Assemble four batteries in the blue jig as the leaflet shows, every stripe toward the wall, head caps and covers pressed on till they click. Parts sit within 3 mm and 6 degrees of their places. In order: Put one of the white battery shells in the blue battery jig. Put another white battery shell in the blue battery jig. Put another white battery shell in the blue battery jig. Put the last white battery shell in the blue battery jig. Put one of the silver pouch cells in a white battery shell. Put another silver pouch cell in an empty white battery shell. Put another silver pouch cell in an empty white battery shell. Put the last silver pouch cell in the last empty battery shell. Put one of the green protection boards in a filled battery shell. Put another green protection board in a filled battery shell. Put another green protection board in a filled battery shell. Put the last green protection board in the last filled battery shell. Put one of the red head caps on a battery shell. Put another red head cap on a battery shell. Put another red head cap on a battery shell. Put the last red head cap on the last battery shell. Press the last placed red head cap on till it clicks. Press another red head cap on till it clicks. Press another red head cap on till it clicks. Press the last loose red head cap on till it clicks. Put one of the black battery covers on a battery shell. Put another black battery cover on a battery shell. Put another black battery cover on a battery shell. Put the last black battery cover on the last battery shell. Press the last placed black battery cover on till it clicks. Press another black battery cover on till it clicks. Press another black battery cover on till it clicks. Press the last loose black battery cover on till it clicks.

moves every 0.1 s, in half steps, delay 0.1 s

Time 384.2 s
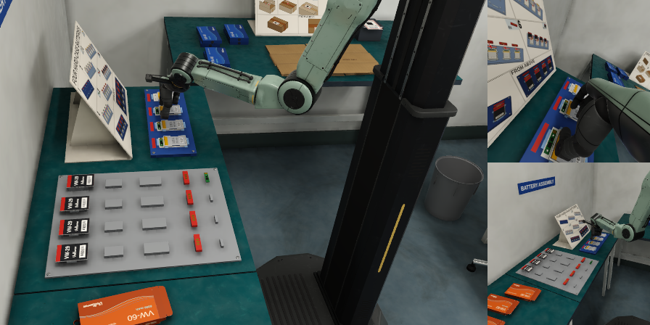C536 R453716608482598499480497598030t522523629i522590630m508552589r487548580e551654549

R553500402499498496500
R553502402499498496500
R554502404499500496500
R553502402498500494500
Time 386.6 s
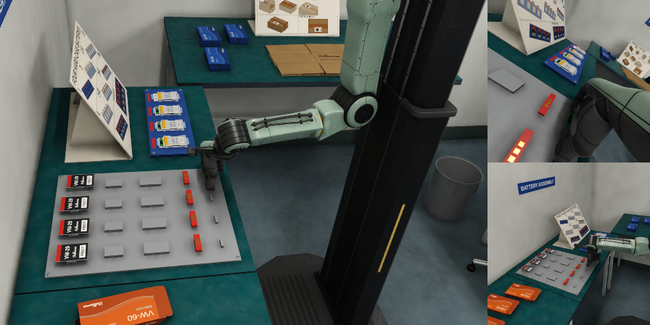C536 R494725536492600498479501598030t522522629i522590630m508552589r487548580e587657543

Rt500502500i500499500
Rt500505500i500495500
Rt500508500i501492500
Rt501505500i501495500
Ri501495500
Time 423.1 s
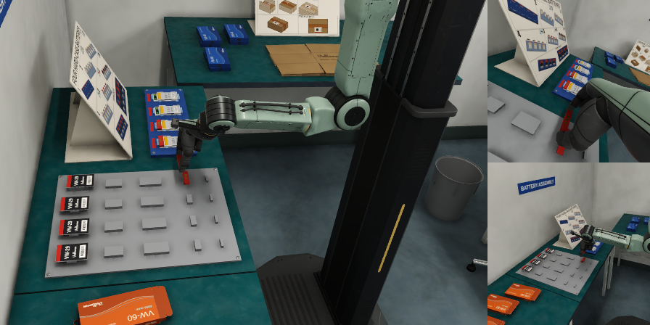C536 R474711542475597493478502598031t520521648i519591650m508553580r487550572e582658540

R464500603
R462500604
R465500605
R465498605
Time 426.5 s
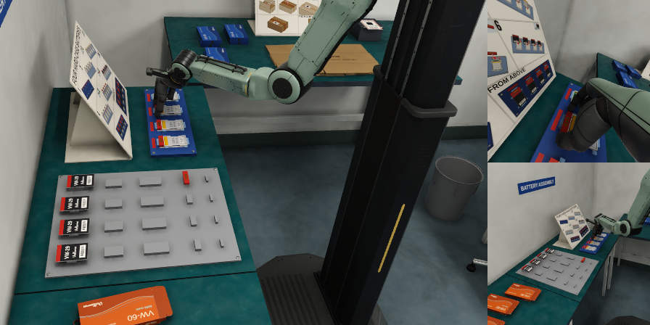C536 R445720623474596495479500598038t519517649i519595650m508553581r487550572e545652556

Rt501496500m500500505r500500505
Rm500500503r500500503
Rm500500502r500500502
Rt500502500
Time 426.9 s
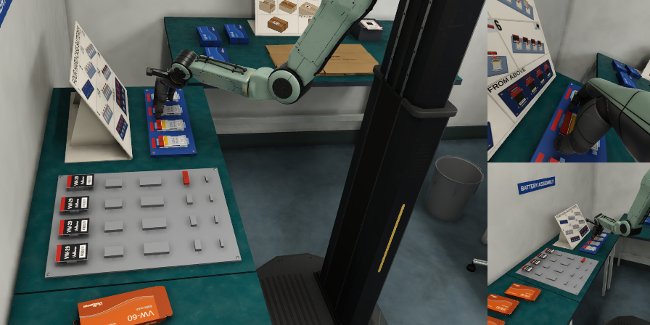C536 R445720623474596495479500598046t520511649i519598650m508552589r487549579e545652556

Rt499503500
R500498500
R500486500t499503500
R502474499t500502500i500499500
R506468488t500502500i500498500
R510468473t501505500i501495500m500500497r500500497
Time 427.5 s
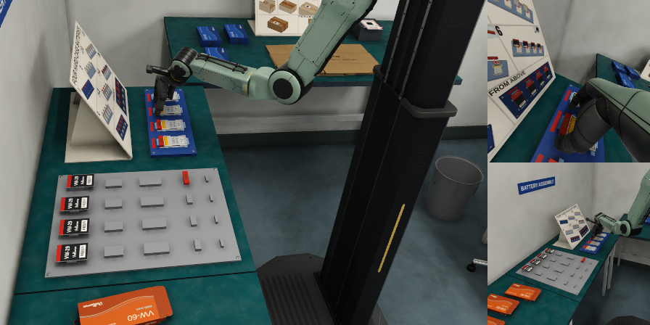C536 R445717623474596495479499598043t519514649i519598650m508552589r487549579e546652556

R518474450t500502500i500499500m500500501r499500500
R524482431t501500500i500501500m500500501r500500501
R532490415t500498500
R536496403
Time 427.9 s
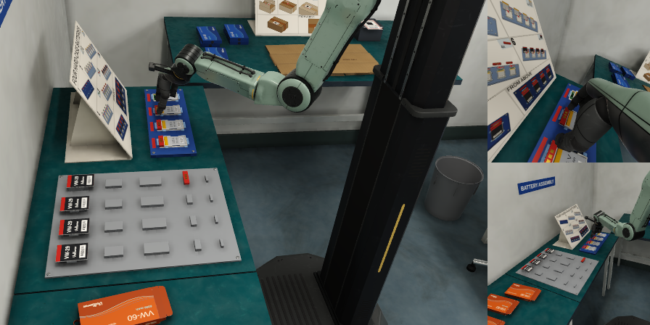C536 R449711613474596495479499598039t519516649i520596650m508552589r486548579e553655550

R538500399
R539502397
R539502397
R538502396
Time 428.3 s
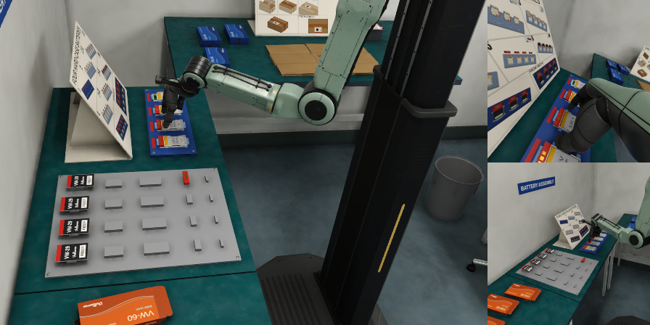C536 R458710592473596496479499598041t519515649i519597650m508552590r487549580e566658541

R536502397
R538502399
R539502397
R538502396
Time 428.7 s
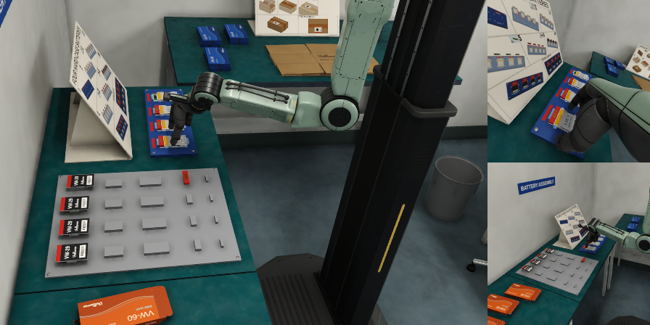C536 R466710569473596496479498598041t519515649i519597650m508552590r487549580e578658538

R538504396498498497500
R538506399
R534510407
R529514420
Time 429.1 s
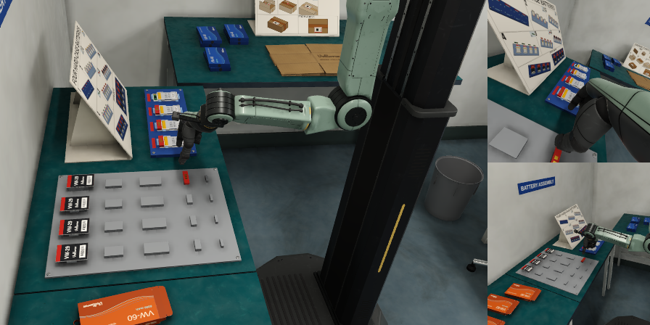C536 R475711547474596496479498598041t519515649i519597650m508552590r487549580e584658540

R521518443
R511520467
R505514486
hold
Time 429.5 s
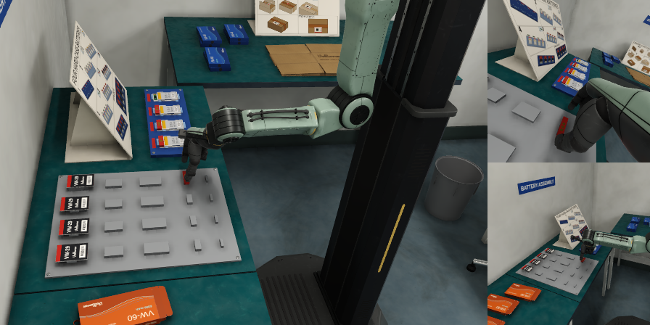C536 R480714534474597496479499598041t519515649i519597650m508552590r487549580e584658542

hold
R499500498
R499502498
R498514501
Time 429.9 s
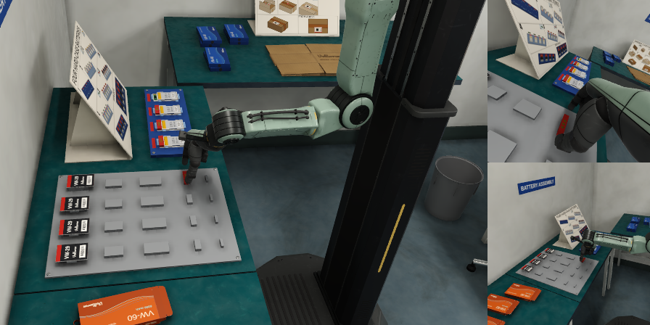C536 R480715534475597495479500598041t519515649i519597650m508552590r487549580e584658542

R498524501498500501500
R498528501
R500524500
R500514500
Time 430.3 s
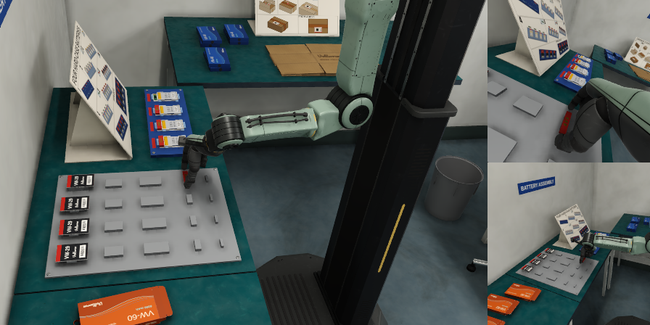C536 R480720534474596494479500598041t519515649i519597650m508552590r487549580e584658542

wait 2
Rt500502500i500498500
Rt500506500i500495500
Rt500509500i500492500
Rt500510500i500495500
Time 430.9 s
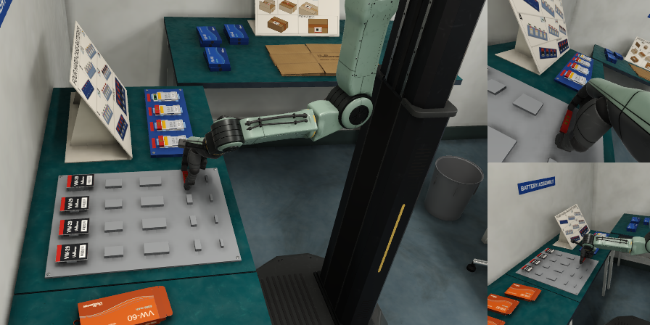C536 R480721534474596494479500598036t519518649i519594650m508552590r487549580e584658542

Rt500504500i500494500
Rt500500499i500496499m500500499r500500499
Rt501502499i501493499m500500496r500500497
Rr500500496
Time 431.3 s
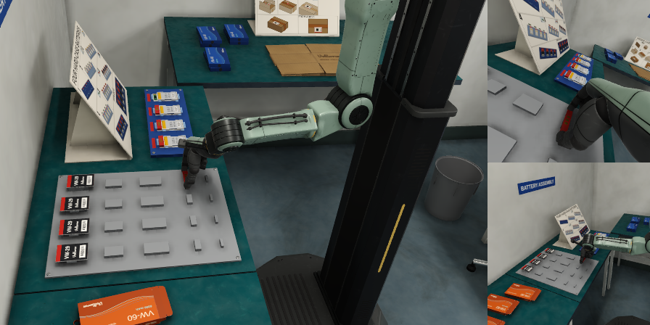C536 R480721534474596494479500598032t519520649i519591650m508552589r487549579e584658542

Rt500506500m500500496
Rm500500496r500500497
Rm500500496r500500497
R500498500
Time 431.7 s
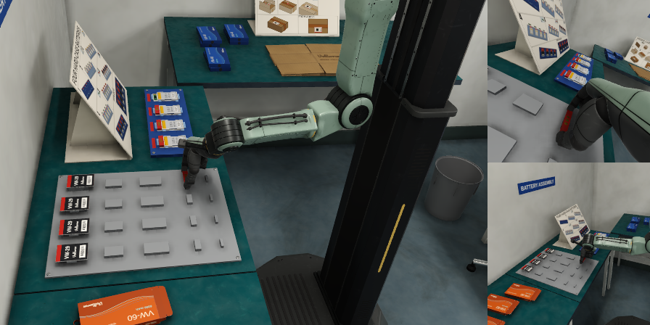C536 R480721534474596494479500598032t519521649i520590650m508553583r487549575e584658542

R500486500m500500497r500501497
R500472503
R497466512
R492466526
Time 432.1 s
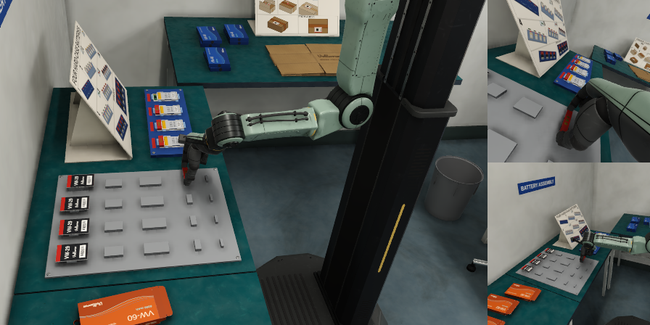C536 R480717535474596494479500598032t519521649i520590650m508553580r487550572e584658542

R484472549
R476478569
R469488587
R466494599
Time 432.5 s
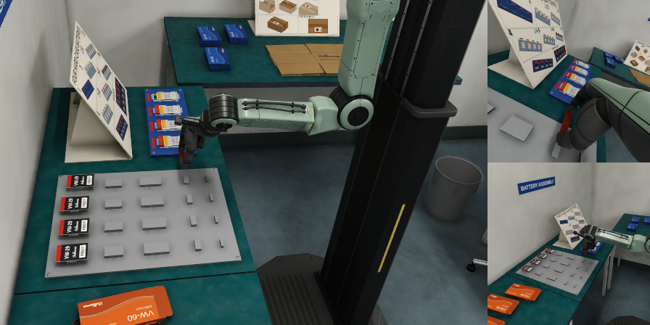C536 R475711546475596493478501598032t519521649i520590650m508553580r487550571e585658541

R463496606
R463498606
R463500606
R463500606
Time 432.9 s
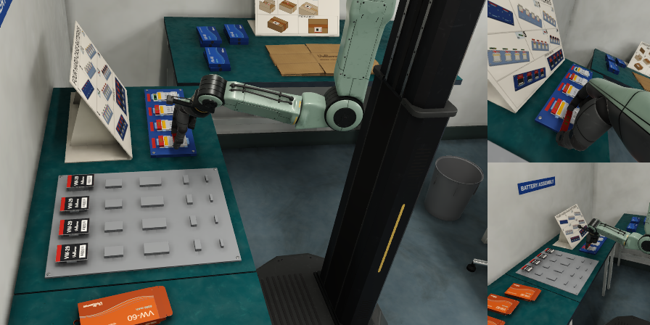C536 R467711569475597493478501598032t519521649i520590650m508553580r487550571e579658538

R463500606
R463500606
R463498606
R463498606
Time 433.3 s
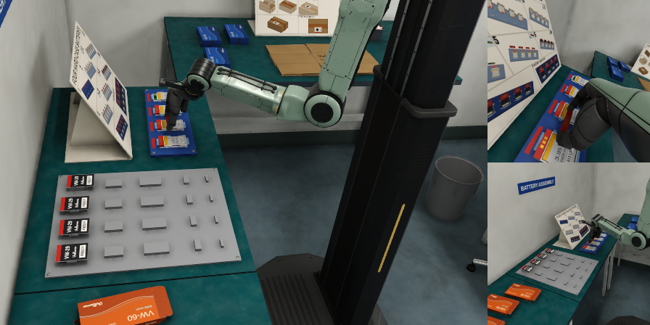C536 R459711592475596493478501598032t519521649i520590650m508553580r487550571e568658541

R463500606
R463500606
R463500606
R463500606
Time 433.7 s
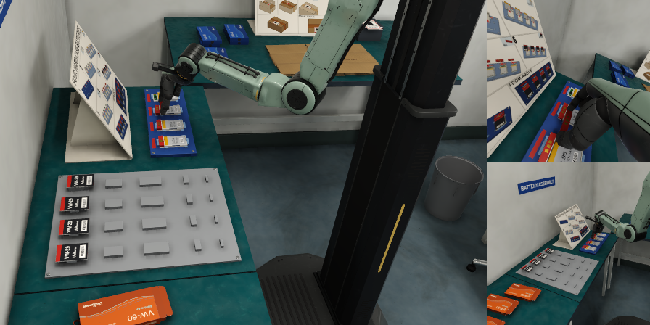C536 R451711616474596493478501598032t519521649i520590650m508553580r487550571e554655550

R464502603
R466504599t501506499
R471510586
R476518569
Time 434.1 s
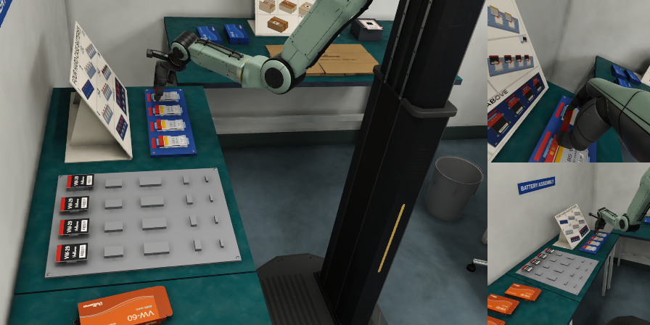C536 R443712638475596493478501598031t519521649i520590650m508553580r487550571e540648563

R484524543
R491524521
R497516507
hold
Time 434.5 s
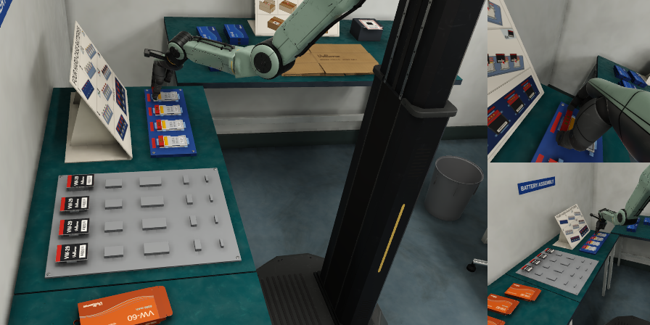C536 R440717646474596494478501598031t520521649i520590650m508553580r487550571e533642571

hold
hold
R500506500
R500510500
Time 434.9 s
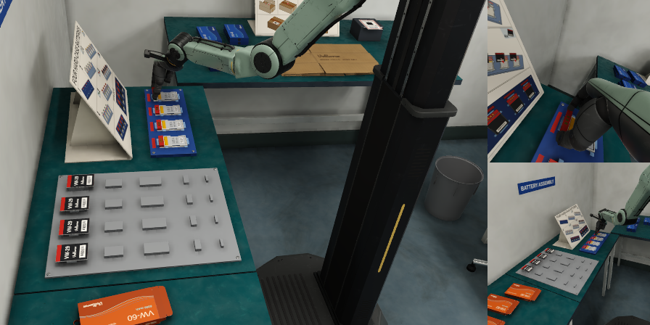C536 R440717646474596494479500598031t520521649i520590650m508553580r487550571e533642571

R500512500
R502510499
R500508500
R500508500t501504500i500496500
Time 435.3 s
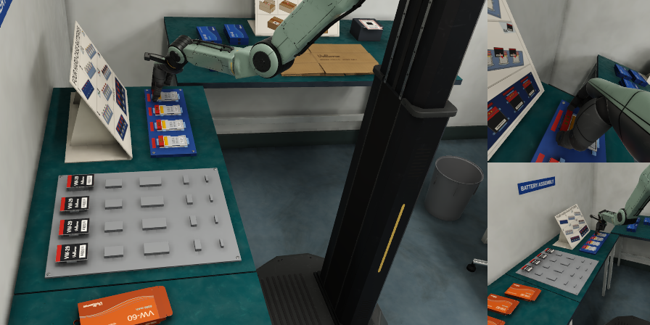C536 R440720646474596494479500598031t520521649i520590650m508553580r487550571e532642572

Rt500501500i500499500
Rt500499500i500501500
hold
Rt500499500i500501500
Rt500499500i500501500
Rt500496500i500503500
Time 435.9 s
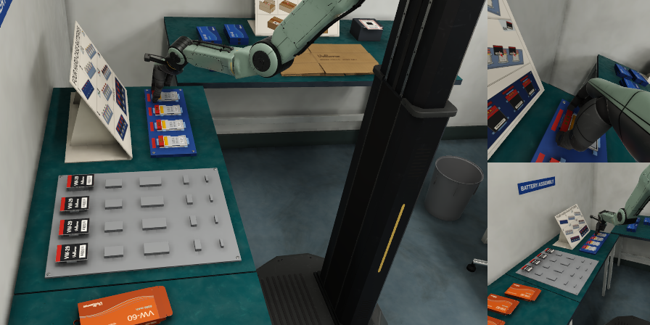C536 R440720646474596494479500598033t520520649i520592650m508553580r487550571e532642572

Rt500492500i500507500m500500503r500499502
Rt499492500i500508500m500500506r500499505
Rt499493500i500507500m500500507r500499506
Rm500500506r500500505
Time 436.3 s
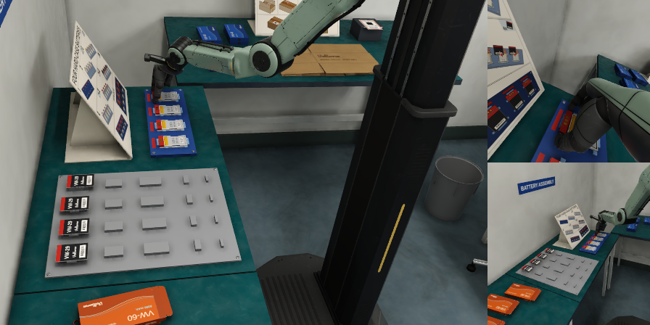C536 R440720646474596494479500598042t520514649i520598650m508552583r487549574e532642572

Ri500500499r500500503
Rt500505500i500497500
Rt500508500i500494500m500500498r500500498
Rt500508500m500500496r500500496
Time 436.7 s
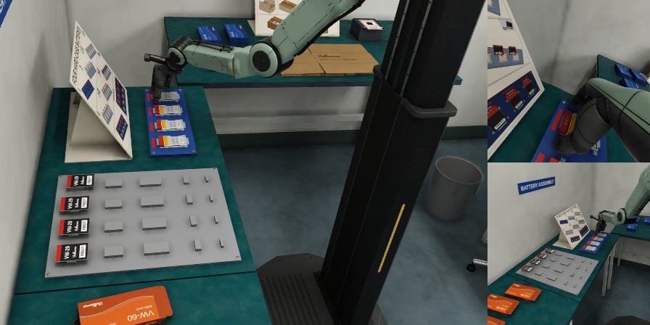C536 R440720646474596494479500598046t519511649i520600650m508552589r487548579e532642572

R500500500t499500500i499500500m500500502r500500501
R500494500t500497500i500502500m500500503r500500503
R500486500502502499500t500496500
R500480500t500498500
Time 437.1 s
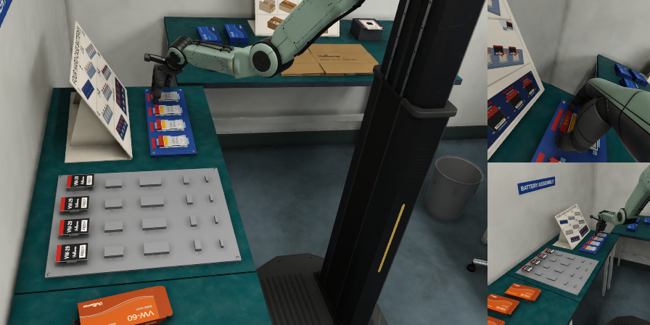C536 R440719646474596494479500598041t519515649i519598650m508552589r487548579e532642571

R500482500500502500500
R502490499
hold
Rt500501500
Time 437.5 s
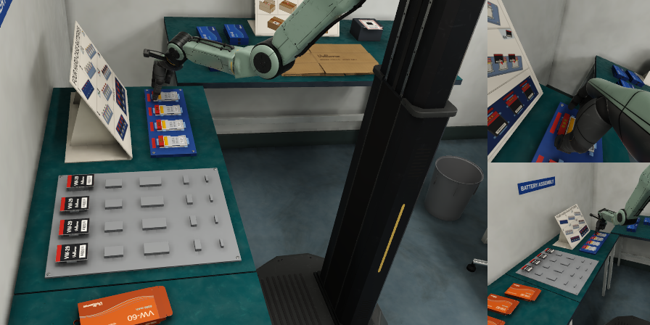C536 R440716646474597495480500598043t519513649i520598650m508552589r487549579e533642571

Rt500502500i500498500
Rt500506500i500495500
Rt500509500i500491500
Rt500511500i500490500
Rt500511500i500489500
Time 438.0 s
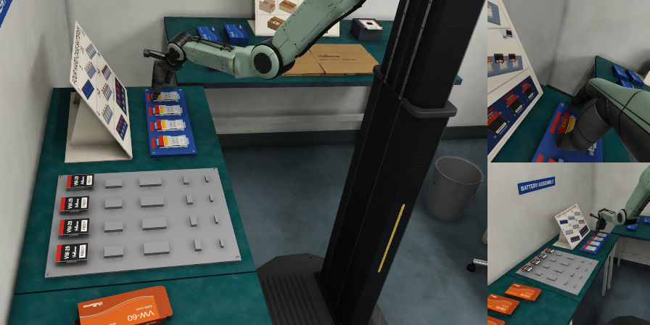C536 R440716646475597495480500598035t519519649i520593650m508552589r487549579e533642571

Rt500510500i501489500
Rt500509500i500495500
Rt500503500i500495500
Rt500503500i500497500
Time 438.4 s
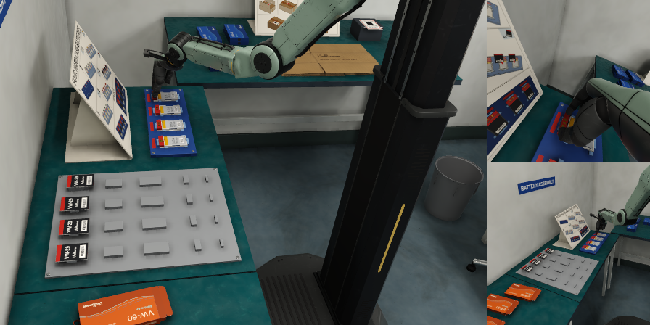C536 R440716646475597495480500598016t519531649i520581650m508552589r487549579e533642571

Rt501502499i501495499m500500499r500500499
Rt500501500i500499500m500500501r500500501
Rt500502500i500498500m500500501r499500500
Rt500504499i500496499m500500498r500500498
R500506500t500501500i499500500m500501500r500499500
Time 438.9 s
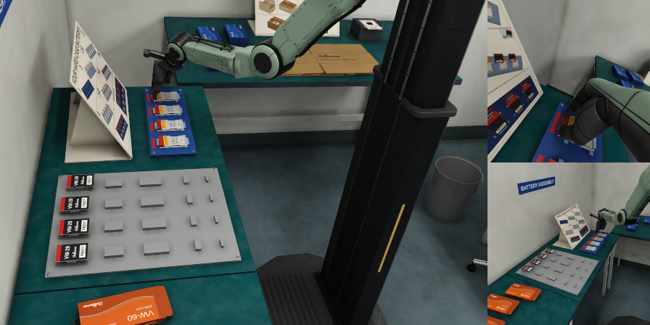C536 R440716646475597495480500598012t520534649i521578650m508552590r487549580e533642571

R500512500t500499500i500502500m500500501r500500501
R498510501
R500510500
hold
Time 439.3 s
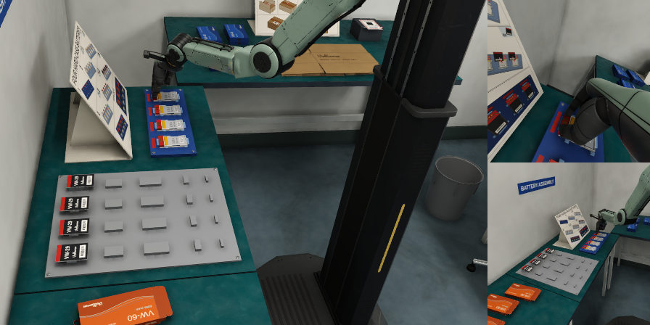C536 R440717646474597495480500598010t519535648i521577650m508552590r486548580e532642571

R502510499m500500499
R502512499t500503500i500498500m500500497r500500498
Rt500504499i500497499m500499496r500500496
Rm500500496
R499512498m500500496r500500496
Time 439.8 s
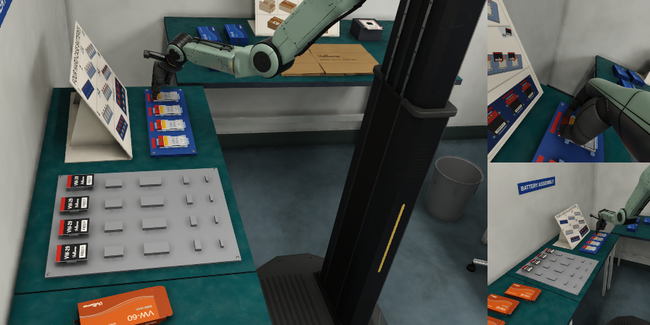C536 R440717646474596495480500598009t520536648i521576649m508552588r486549578e532642571

R499512498i500499500m500500496r500500497
R503512498t500503500m500500496r500500497
Rr500501497
R504512499m500501498
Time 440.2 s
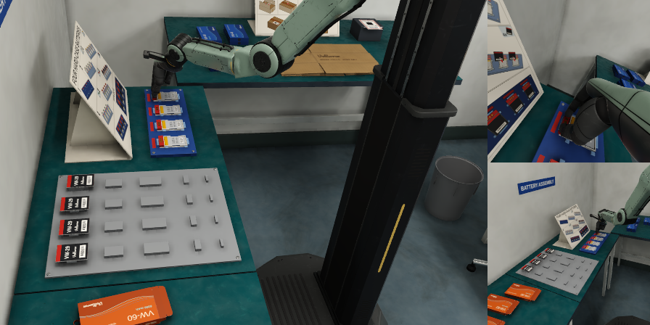C536 R440717646474596495480500598006t520538647i521574649m508552583r486549574e532642571

Rt500501500
R503510500t499500500i500501501
R503502500t499499500i500502501m500500501r500500501
R503494500m500499503r500500502
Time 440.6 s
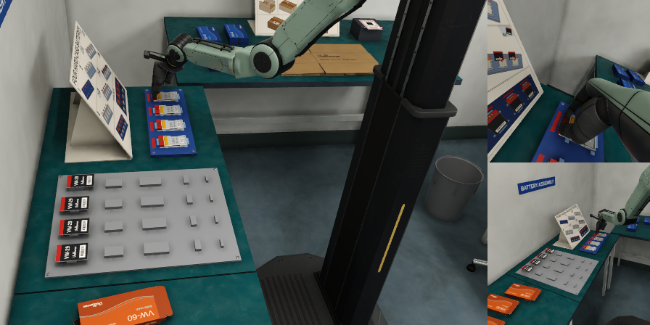C536 R440717646474596495480500598006t521539648i521573649m508553581r486550572e532642571

R502484499t499498500i499502500m500499504r500500503
R500478500t499497501i499503501m500500503r500499507
R502486499m500500503
Rm500500503
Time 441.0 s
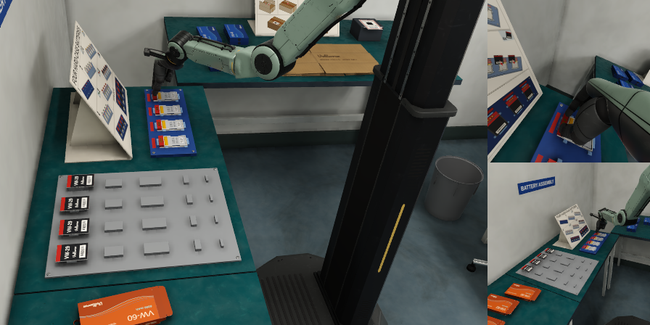C536 R441715646475597495480500598009t520537648i521576650m508552584r486549575e533643570

Rt500499500
Rm499500503
hold
R498504501m500500502
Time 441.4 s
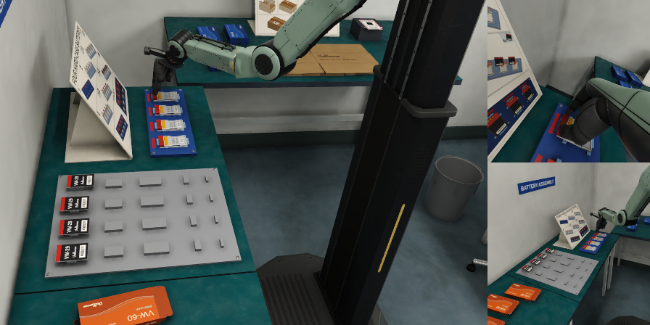C536 R441714646475597495480500598012t519535649i520578651m508552588r486549579e533643570

R498508501500498500500
R497508500
R498508501
hold
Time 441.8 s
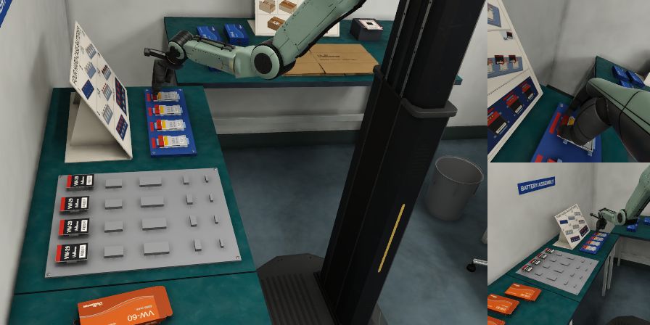C536 R440716646475597494479500598012t519535649i520578651m508552589r486549579e533642571

R500504500
R500506500
R500510500
R500510500
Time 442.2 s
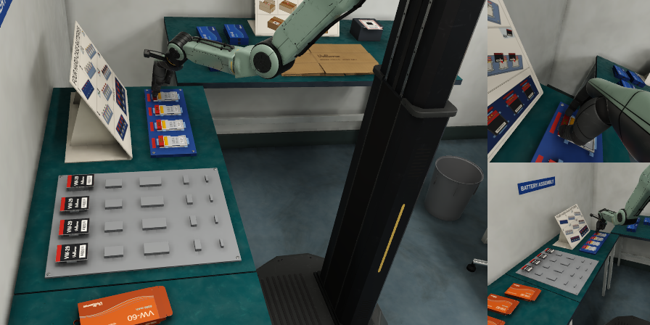C536 R440717647475597494479500598012t519535649i520578651m508552589r486549579e532642571

R500510497
R500512497i500500499
R502512496
R503512498
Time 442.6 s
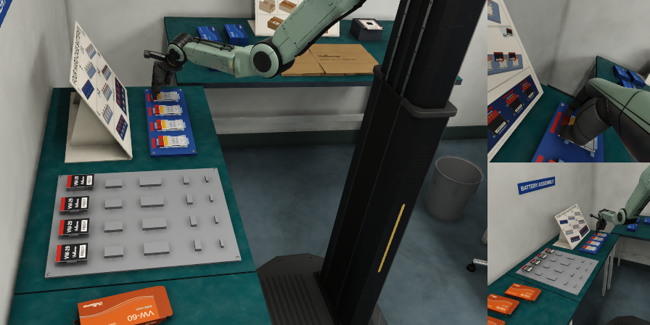C536 R440717647474596495479500598012t519534648i520578650m508552589r486549579e532642571

R503514498
R502514499
hold
R500514497
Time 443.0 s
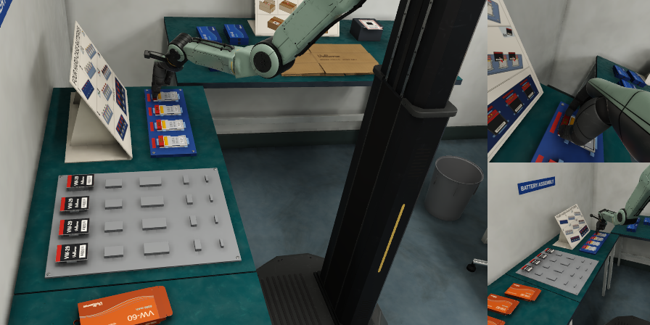C536 R440717647474596495479500598012t520534648i521577649m508552589r486549579e532642571

R499514496
R501514494t500501501i500501501
R504514495
R503514498
R504514499i499500500
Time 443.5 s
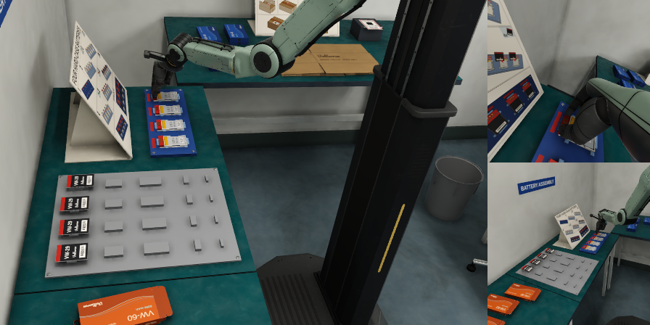C536 R440717646474596495479500598010t520536649i521578650m508552589r486549579e532642571

R504506499
R503500498t499499500
hold
hold
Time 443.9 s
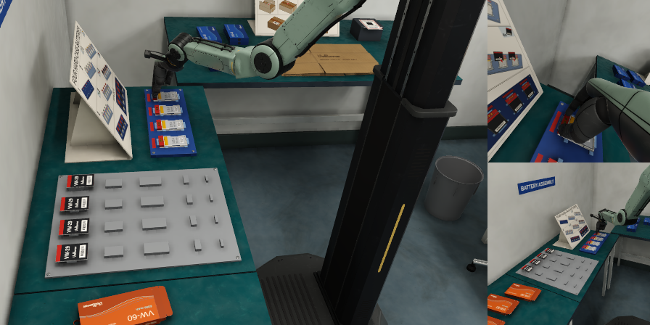C536 R441717646475597494479500598010t520536649i520578650m508552589r486549579e533643571

hold
R502494499
R503488500
R504486499
